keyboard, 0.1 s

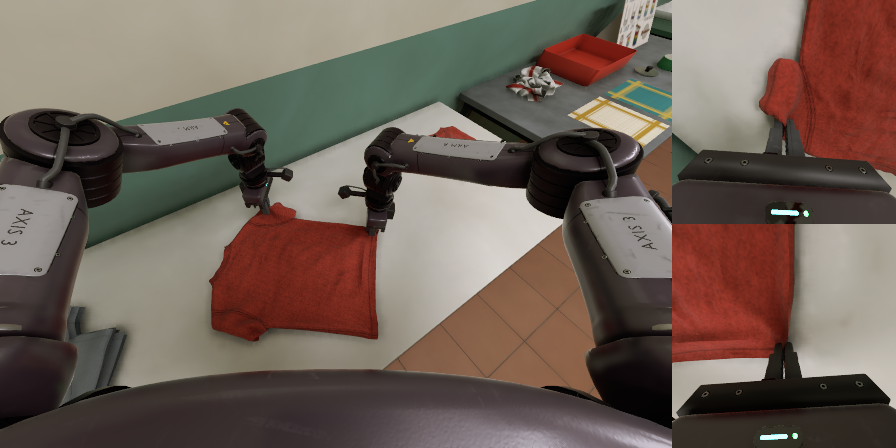R 105 614 412, 0 100 -1, 10 1 99, 2. L -210 603 482, 0 100 1, -9 1 -100, 4. Base. Head 0 54. Camera 634, 0 82 58, 100 0 0

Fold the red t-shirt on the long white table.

R> r4 s3 x1 L> r6 s4 x4
